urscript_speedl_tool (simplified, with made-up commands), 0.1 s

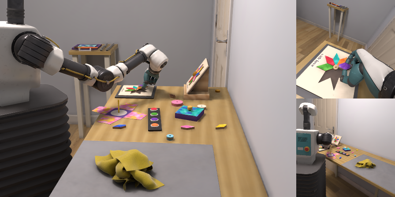R -34 551 1717, -38 93 3, 7 0 100, 10, tips 17 28 106, 18 64 108, 7 44 67, -10 42 59, -22 41 54. Base. Camera 568, 0 33 94, 100 1 0

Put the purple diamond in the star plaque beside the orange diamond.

speedl(in_tool([-0.004, 0.002, 0.026, 0.00, 0.00, 0.00]), a=5)
rq_move(235)
set_thumb([0.000, 0.000, 0.000])
set_index([0.000, 0.000, 0.000])
set_middle([0.000, 0.000, 0.000])
set_ring([0.000, 0.000, 0.000])
set_little([0.000, 0.000, 0.000])
set_base([0.000, 0.000, 0.00])
